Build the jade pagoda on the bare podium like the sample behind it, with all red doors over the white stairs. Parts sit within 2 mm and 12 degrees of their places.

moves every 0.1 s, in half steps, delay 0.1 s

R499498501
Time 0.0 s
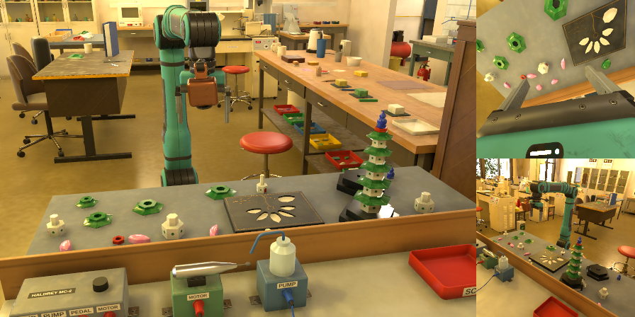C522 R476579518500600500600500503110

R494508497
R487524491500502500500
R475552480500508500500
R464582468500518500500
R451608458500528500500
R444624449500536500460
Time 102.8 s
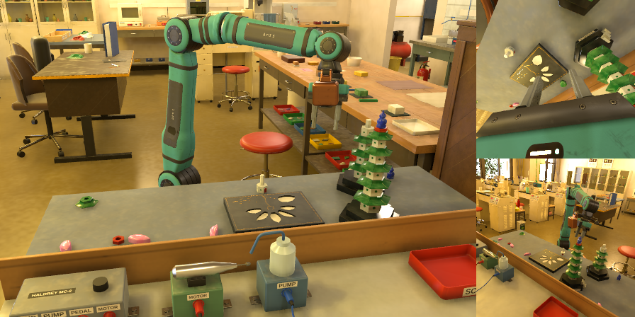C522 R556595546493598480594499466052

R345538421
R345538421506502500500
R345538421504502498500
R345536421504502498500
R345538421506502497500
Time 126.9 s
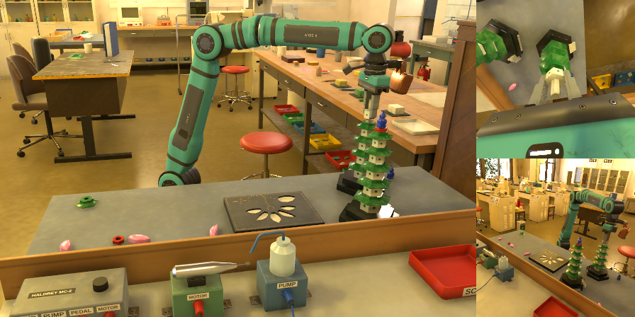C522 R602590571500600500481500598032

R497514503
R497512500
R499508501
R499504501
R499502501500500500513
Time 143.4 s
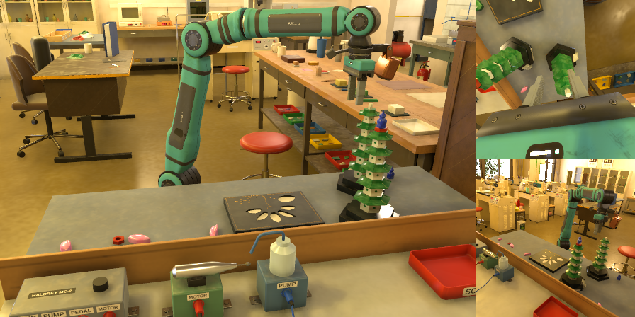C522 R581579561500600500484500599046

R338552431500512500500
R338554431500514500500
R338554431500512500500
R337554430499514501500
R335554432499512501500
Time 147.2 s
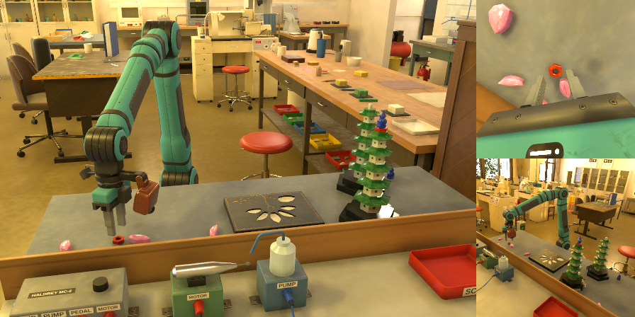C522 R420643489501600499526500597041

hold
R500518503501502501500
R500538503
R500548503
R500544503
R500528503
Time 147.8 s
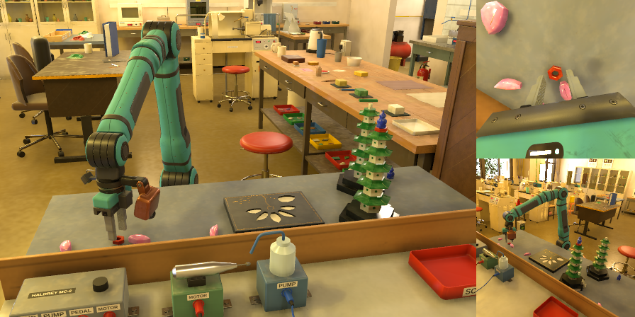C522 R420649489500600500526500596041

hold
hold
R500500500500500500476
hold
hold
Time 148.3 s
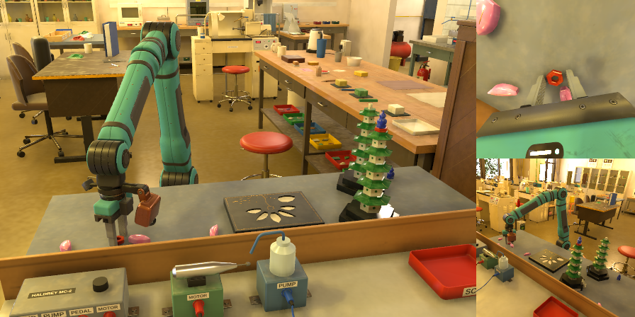C522 R420651489500600500526500596029

hold
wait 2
R501476501
R507452504
R529420516
R558398528499498501500
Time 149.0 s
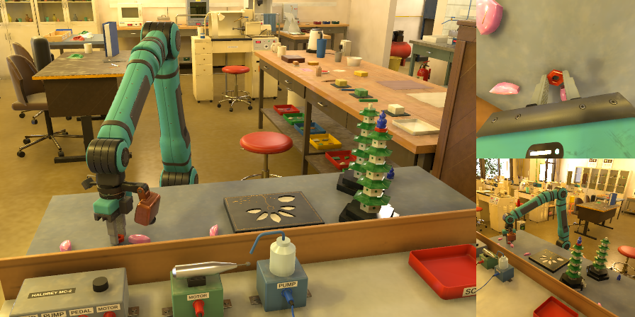C522 R420648489500600500526500596028

R591394542499496501500
R620400555500494500500
R638414563500492500500
R648426569501490499500
R652434571501488499500
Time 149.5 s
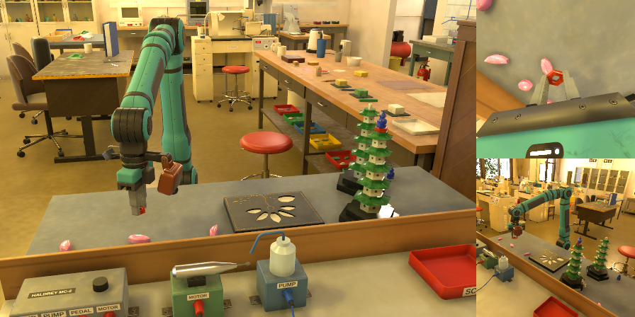C522 R439630497499600500523501597028

R655440573501486499500
R656442572501486499500
R658442573501488499500
R658442573501488499500
R658442573501488499500
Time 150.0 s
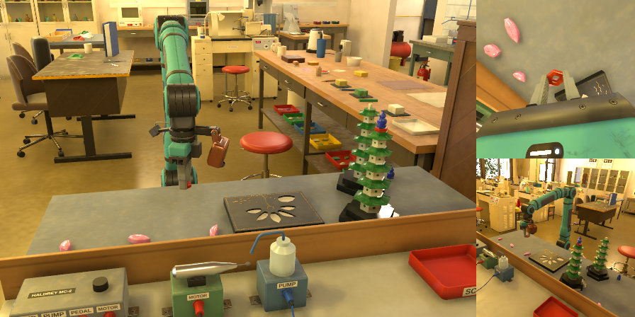C522 R469618511499600500515500599028

R656442572501486499500
R656442572500486497500
R656442572500486497500
R657442575500488497500
R657444575500488500500
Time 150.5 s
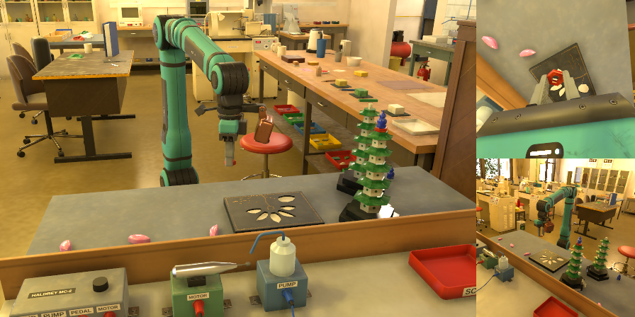C522 R499608524499600500506500600028

R658442573500488500500
R658444573501486499500
R658442573501486499500
R656442572501486499500
R656442572501486499500
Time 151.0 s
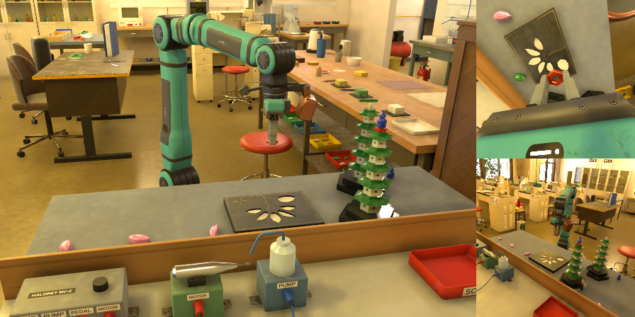C522 R529597538499600500498500600028

R656444572501488499500
R658444573501488499500
R658442573501488499500
R658442573501486499500
R658444573501488499500
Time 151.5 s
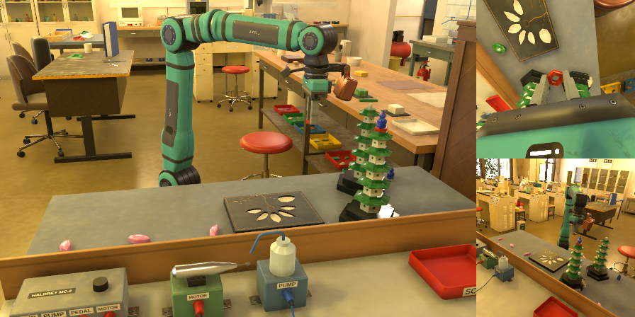C522 R559586551499600500490500599028

R656444572501488499500
R654450572500490500500
R648456569500492500500
R632468563
R612480553501496499500
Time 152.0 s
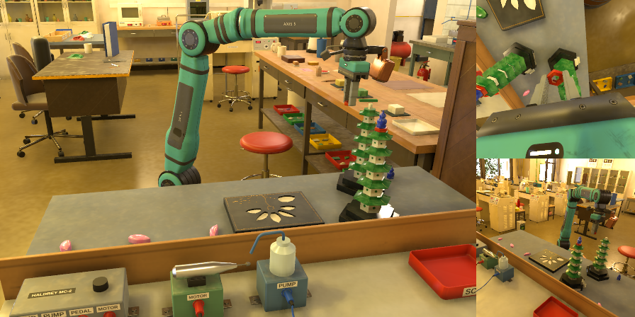C522 R588577564499600500483500599028

R581496539
R552508526
R526510516
hold
hold
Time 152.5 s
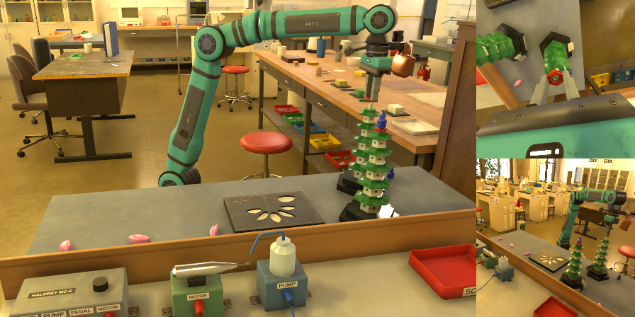C522 R601577571499600500482499598028

hold
R499498501
R499498501
hold
hold
R496496502
R494496503
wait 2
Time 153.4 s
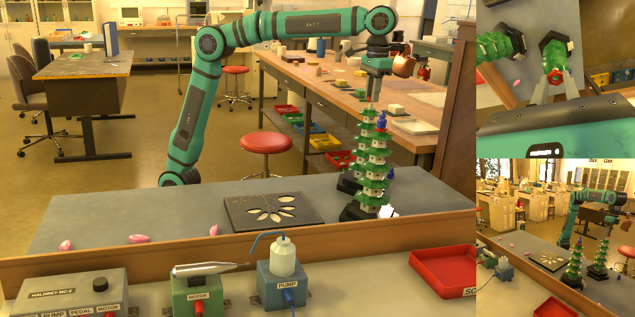C522 R601577571499600500481499598028

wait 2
R499500501499500499500
R497504503
R497508503
R497510503
R499512501
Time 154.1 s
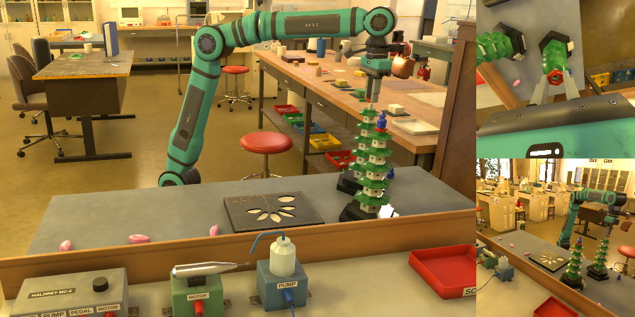C522 R601578571500600500481500598028

R499512501
R497514500
R496514502
R497516503
R497512503
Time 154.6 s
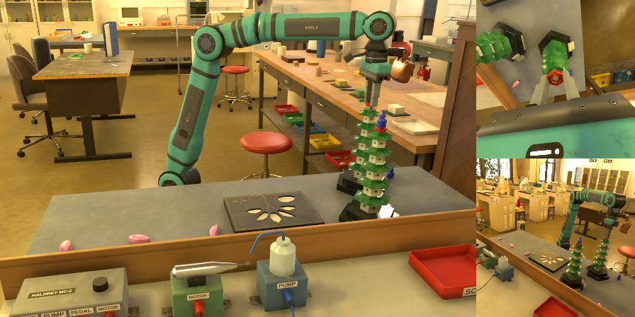C522 R601582571500600500481500598028

R499510501
R499508501
R499506501
R497502503499500499513
hold
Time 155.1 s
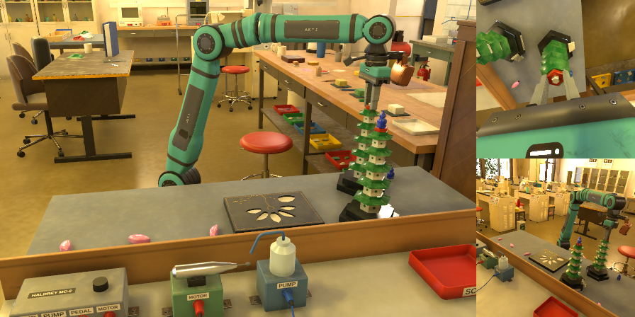C522 R601583571500600500481500598034

hold
hold
hold
hold
R499474501500500500495
R502452504
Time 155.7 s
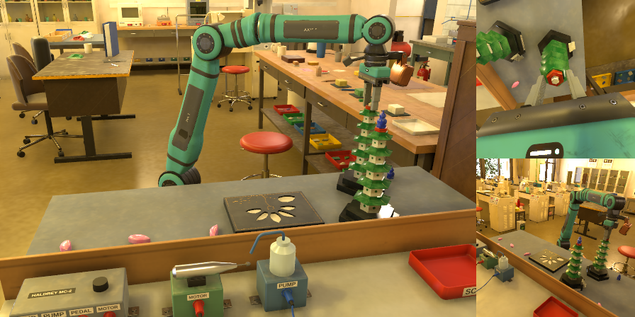C522 R601583571500600499481501598036

R516428512
R537426525500504500500
R561454540500506500500
R580498551500510500505
R585558555500512500500
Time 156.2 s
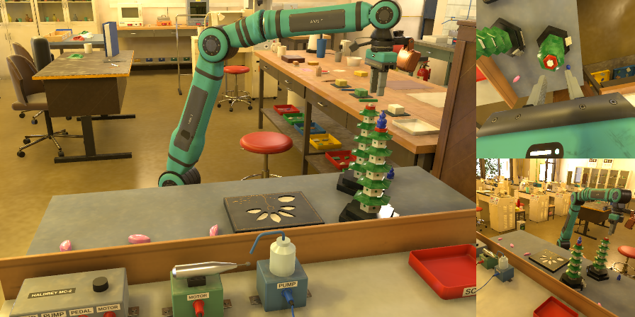C522 R609573575500600499484501599041

R580606554500516500495
R570640548501518499500
R562656542501518499500
R554666538501518499500
R550668534501518499500
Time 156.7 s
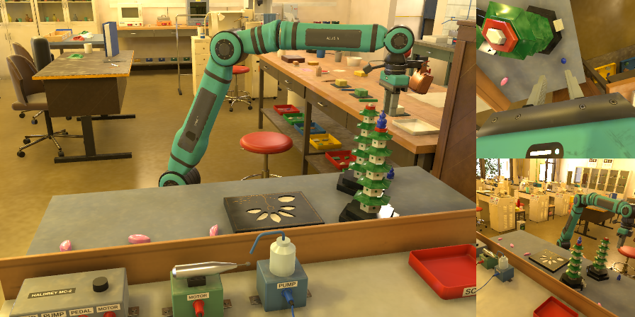C522 R623598584500600500495500600036

R544666532500516500500
R541660529500516500500
R534644525500512500500
R526622519501510499500
R516590515
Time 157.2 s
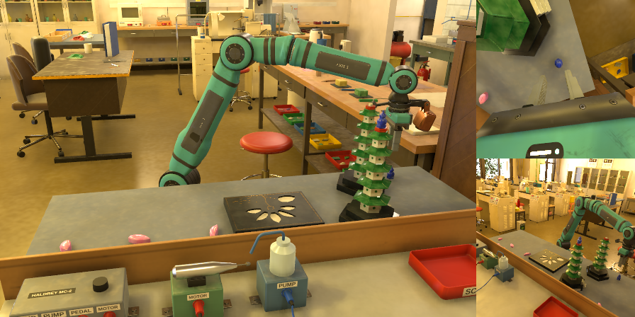C522 R631628589500600500505500600036

R509564508
R503536506
hold
hold
hold
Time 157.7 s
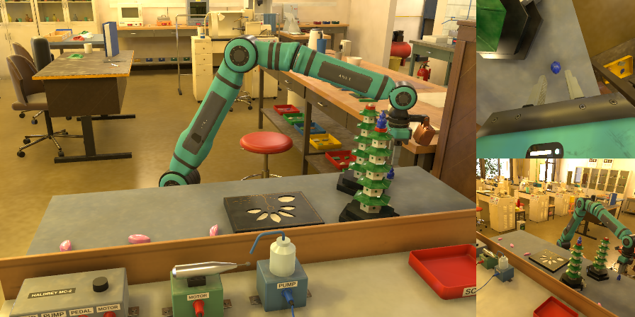C522 R633637590500600501506499600036

hold
R497518503497500500500
R494538503
R494558503
R496566502
R499558501
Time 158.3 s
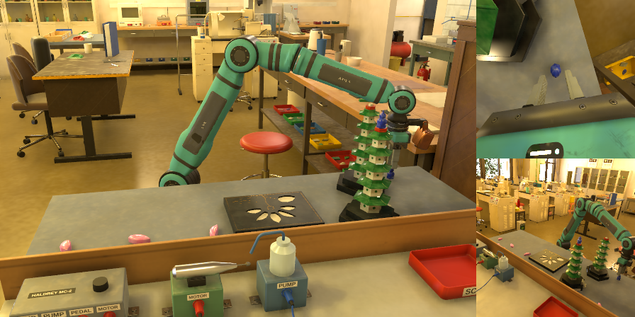C522 R632643590500600500506500600036

R499546501
R499526501
hold
hold
R499498501500500500476
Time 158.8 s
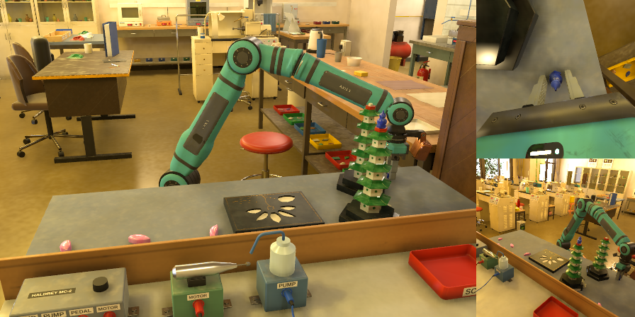C522 R632651590500600500506500600036

R499498501
hold
hold
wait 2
R499474501
R496446502500498500500
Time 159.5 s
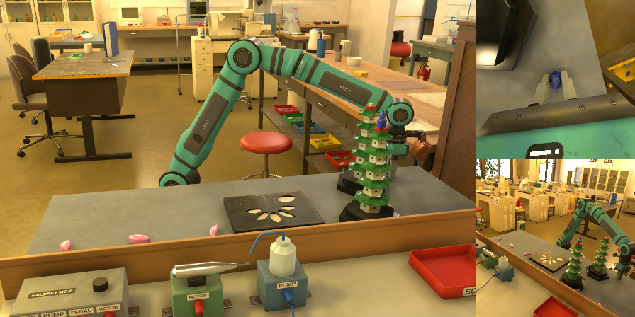C522 R632651590500600500506500600023

R490402496500496500500
R483366492499494499500
R475338486500490500500
R468324482500486500500
R461318478500484500500
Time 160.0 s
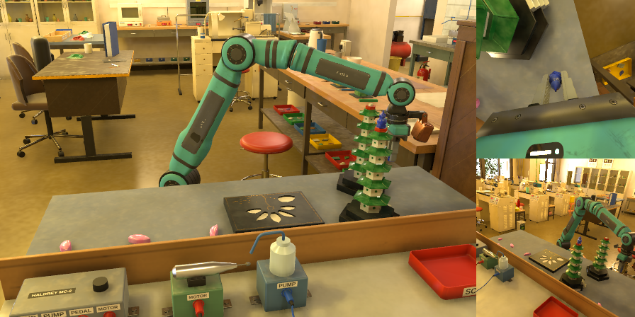C522 R630627588500600500501500600023

R455318475500484500500
R451318474500484500500
R448320471500482500500
R442322469500482500500
R436328463499482501500
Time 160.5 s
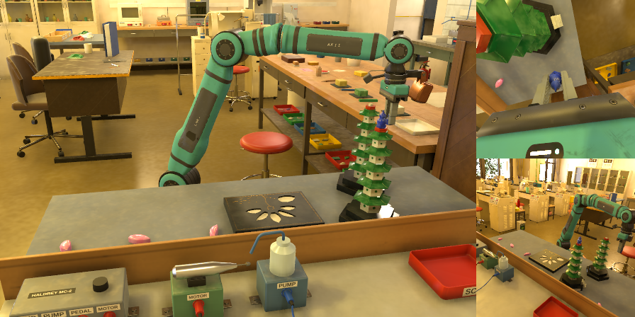C522 R621593583501600500490500599023

R426348457499484501500
R418380453499486501500
R413430450500490500500
R416476453500492500500
R436512463
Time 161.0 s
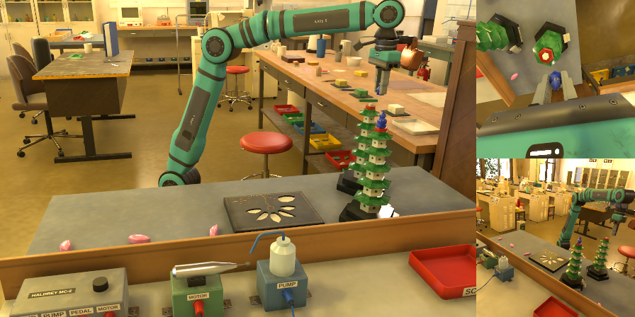C522 R606572574501600500481500598023

R458528478
R480524490
hold
hold
hold
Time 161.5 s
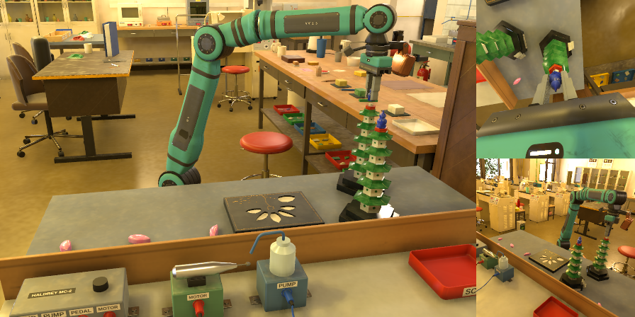C522 R601576571500600500480500598023

R497498503
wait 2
R497500503
R497504503500502500500
R497508503
R499510501
R499512501
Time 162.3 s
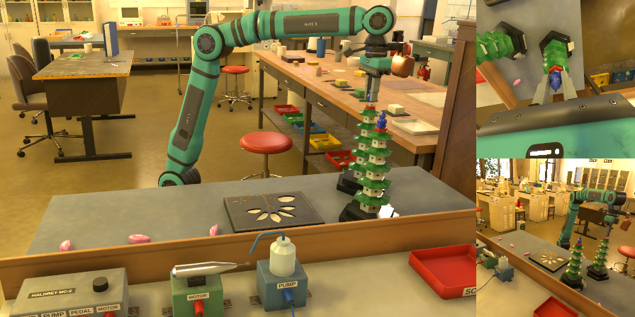C522 R601577571500600500481500598023

R499514501
R497512503
R497510503
hold
R499500501500500500514
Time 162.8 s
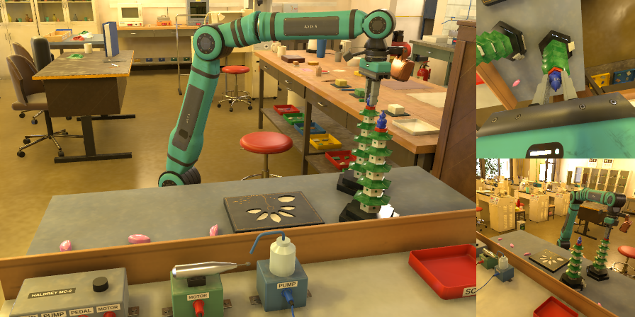C522 R601580571500600500481500598023

hold
R499498501
hold
hold
R497474503
R497450503
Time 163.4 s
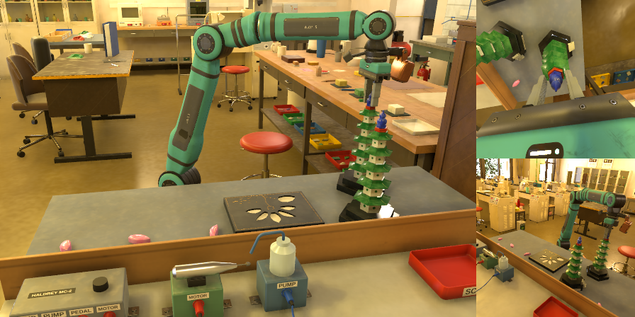C522 R601580571500600500481500598037

R493416505
R482398511
R447400525
R409416544500500500540
R375440560500500500540
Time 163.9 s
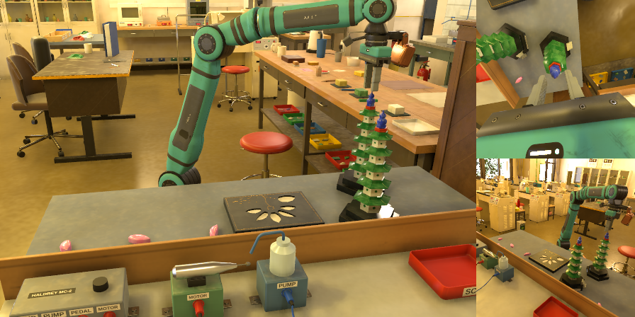C522 R598566572500600500481500598037

R359460566500500500540
R366476565500500500540
R381486557500500500525
R409490544
R435494533
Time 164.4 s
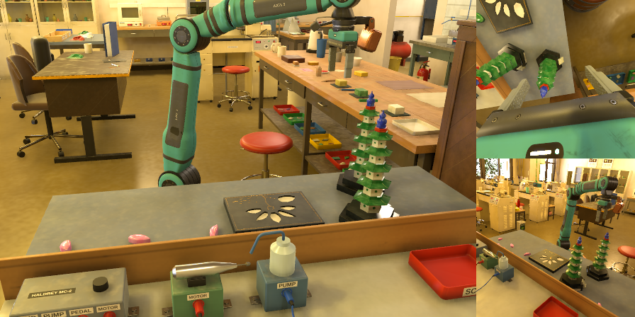C522 R573559584500600500481500598110

R461494519
R479496511
hold
hold
hold
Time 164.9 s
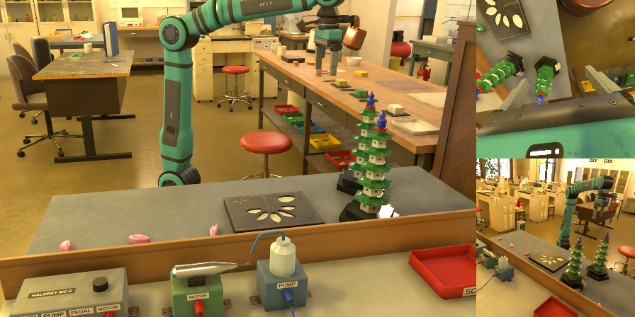C522 R567559587500600500481500598110

hold
hold
hold
hold
hold
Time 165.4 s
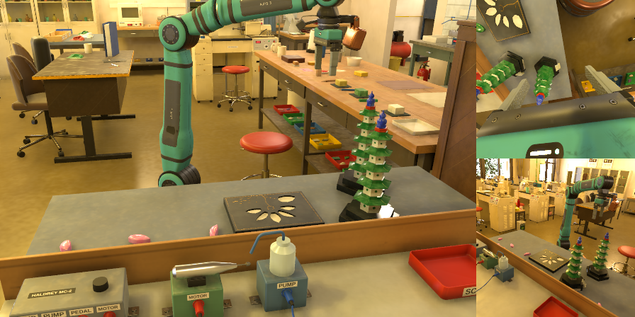C522 R567559587500600500481500598110

hold
hold
hold
hold
hold
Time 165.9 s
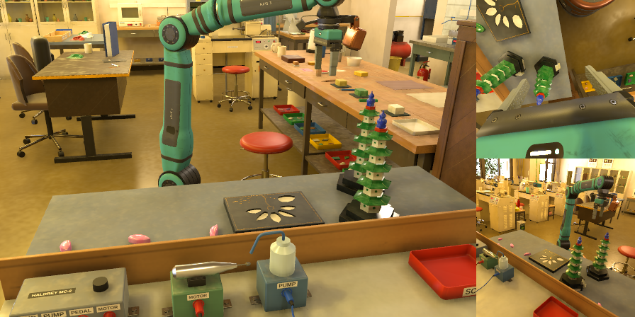C522 R567559587500600500481500598110

done
